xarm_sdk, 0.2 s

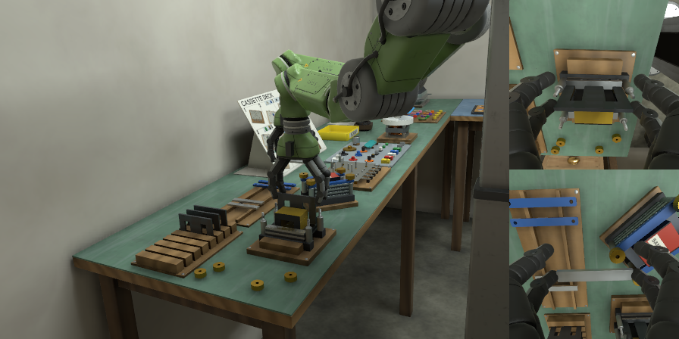R 433 -217 129, 0 0 -100, -100 0 0, 91, tips 18 -54 147, 18 54 147, -18 54 147, -18 -54 147. L 312 3 107, 0 0 -100, -100 0 0, 90, tips 18 53 147, 18 -53 147, -18 -54 146, -18 54 146. Base. Camera -119 898 464, 50 -82 -28, -86 -50 -7
right.set_servo_cartesian([433.3, -216.7, 129.4, 179.8, -0.1, -89.8])
right.set_gripper_position(615)
right.move_thumb(18.4, -53.7, 146.7)
right.move_index(18.4, 53.5, 146.7)
right.move_middle(-18.4, 54.0, 146.7)
right.move_ring(-18.4, -53.7, 146.5)
left.set_servo_cartesian([312.4, 2.8, 107.2, -179.8, 0.3, -89.8])
left.set_gripper_position(605)
left.move_thumb(18.4, 53.0, 146.6)
left.move_index(18.4, -52.7, 146.8)
left.move_middle(-18.4, -53.8, 146.3)
left.move_ring(-18.4, 53.5, 146.4)
base.move(0.0, 0.0, 0.0)

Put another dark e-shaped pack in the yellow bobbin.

right.set_servo_cartesian([433.7, -216.8, 129.4, 179.8, 0.0, -89.8])
right.set_gripper_position(616)
right.move_thumb(18.4, -53.9, 146.7)
right.move_index(18.4, 53.9, 146.7)
right.move_middle(-18.4, 44.8, 147.4)
right.move_ring(-18.4, -44.1, 146.7)
left.set_servo_cartesian([312.3, -4.4, 106.8, -179.8, 0.3, -89.8])
left.set_gripper_position(607)
left.move_thumb(18.4, 53.2, 146.5)
left.move_index(18.4, -53.0, 146.8)
left.move_middle(-18.4, -41.8, 146.5)
left.move_ring(-18.4, 41.9, 146.7)
base.move(-0.1, 0.0, 0.0)
